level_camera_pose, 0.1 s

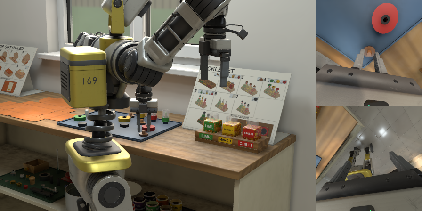R 166 247 1421, 0 100 0, 37 0 -93, 110. L -55 539 1908, 0 100 0, 100 0 -4, 28. Base. Camera 1427, 0 23 97, 100 -1 0
R541562605500600500537500407110 L486635727500600500600500496028 B500500500

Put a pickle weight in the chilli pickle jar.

L486635727500600500600500496009
